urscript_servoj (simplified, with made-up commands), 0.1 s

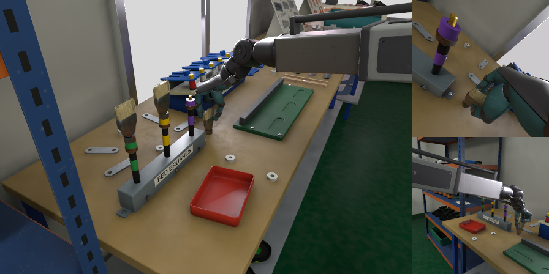R joints 17 78 165 16 -43 -25, 765 -161 64, 0 1 -100, 100 0 0, 32, tips 15 24 122, 24 71 123, 6 71 123, -9 31 78, -18 32 70. Torso joints 702. Camera 382 533 480, 42 -74 -53, -87 -49 0
servoj([0.2882, 1.3532, 0.165, 0.2726, -0.7444, -0.4329])
rq_move(167)
set_thumb([0.015, 0.024, 0.122])
set_index([0.024, 0.071, 0.123])
set_middle([0.006, 0.071, 0.123])
set_ring([-0.009, 0.031, 0.078])
set_little([-0.018, 0.032, 0.070])
set_torso([0.702])

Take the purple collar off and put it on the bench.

servoj([0.2773, 1.3980, 0.157, 0.2515, -0.7861, -0.4012])
set_ring([-0.009, 0.031, 0.077])
